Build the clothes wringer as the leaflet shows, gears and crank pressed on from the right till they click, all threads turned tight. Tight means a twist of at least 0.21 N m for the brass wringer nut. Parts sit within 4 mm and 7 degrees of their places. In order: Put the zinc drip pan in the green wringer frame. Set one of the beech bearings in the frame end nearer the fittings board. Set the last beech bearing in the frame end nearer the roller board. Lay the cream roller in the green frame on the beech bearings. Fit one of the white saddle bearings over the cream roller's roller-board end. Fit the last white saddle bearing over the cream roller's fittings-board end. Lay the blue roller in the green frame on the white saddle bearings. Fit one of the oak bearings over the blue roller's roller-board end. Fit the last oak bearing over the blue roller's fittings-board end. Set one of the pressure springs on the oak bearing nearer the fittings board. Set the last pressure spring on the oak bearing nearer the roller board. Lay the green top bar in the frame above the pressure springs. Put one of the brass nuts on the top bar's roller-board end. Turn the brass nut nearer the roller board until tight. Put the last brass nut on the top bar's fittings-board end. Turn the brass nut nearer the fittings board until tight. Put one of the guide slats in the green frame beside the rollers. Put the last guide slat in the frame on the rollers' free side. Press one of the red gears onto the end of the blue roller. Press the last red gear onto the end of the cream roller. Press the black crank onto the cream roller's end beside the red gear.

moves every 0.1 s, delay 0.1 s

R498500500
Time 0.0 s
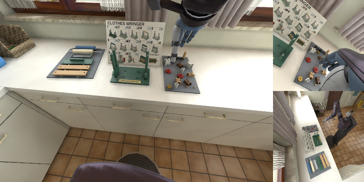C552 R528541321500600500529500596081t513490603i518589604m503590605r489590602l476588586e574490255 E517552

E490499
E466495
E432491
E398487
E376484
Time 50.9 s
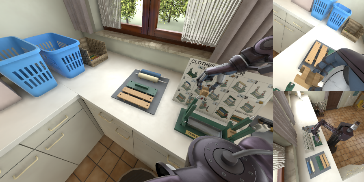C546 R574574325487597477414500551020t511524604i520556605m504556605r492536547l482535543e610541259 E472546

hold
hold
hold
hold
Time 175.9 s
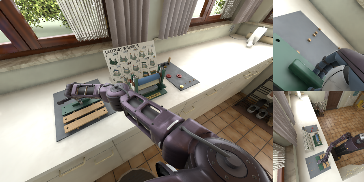C546 R408630351500600500447500585021t513522604i520556605m505555605r492534556l482533550e484571311 E472546

Rt500503500i500495500m500495500
Rt500503500i500495500m500495500
Rt500503501i500495500m500501500
Rt500499500i500499499m500499499
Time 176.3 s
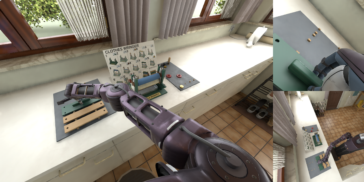C546 R408630351500600500447500585014t513524604i520550606m506550606r492534556l482533550e484571311 E472546

Rt501507498i499497498m499496498r500500499
Rt501514495i499494497m499492497r500500497l500500498
Rt502518494i498492497m499491496
Rl501500498
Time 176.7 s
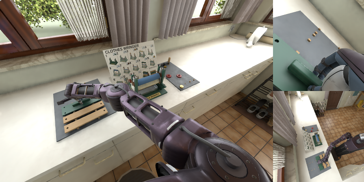C546 R408630351500600500447500585012t513525604i520550605m505549605r492534554l482533549e484571311 E472546

Ri499492498r500500498l501501498
Rr500500498
Rr500500498l500500498
hold
Rt501516495i498492497r500500498l500500498
R500491499
R501477499
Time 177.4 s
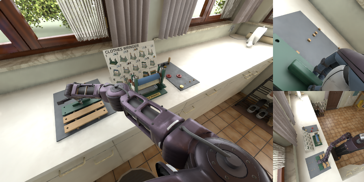C546 R408630351500600500447500585011t513525604i520549605m505549605r492533550l482534545e484571311 E472546

R506463501m500492497r500501498l500501499
R516454503e524474522
R528452507e534471527
R540453511e542470529
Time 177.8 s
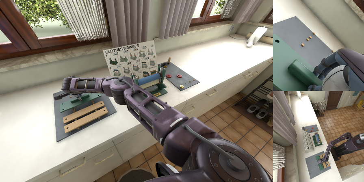C546 R411619352500600500447500585011t513525604i520549605m505549605r492534548l482534544e489565316 E472546

R548454513499501500500r499501499l500501499e550471527
R551453513
R551451513
R550452513e547473512
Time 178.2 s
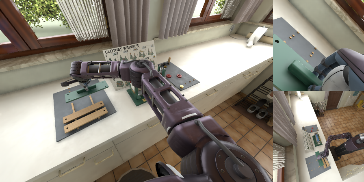C546 R427601357500600500448500585011t513525604i520549605m505549605r491535547l482535543e507554326 E472546

R549452513500501500500e546468507
R549453513e545464502
R551455513e546466498
R554459514500501500500e546475496
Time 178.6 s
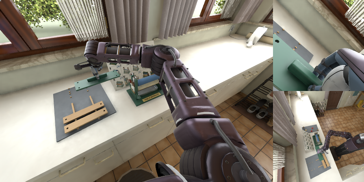C546 R446584362499600500448500586011t513525604i520549605m505549605r491535547l482536543e526543329 E472546

R558467516e547486495
R561477517499501499500e549495493
R565488517500501499500e551502491
R565498517500502500500e550508489
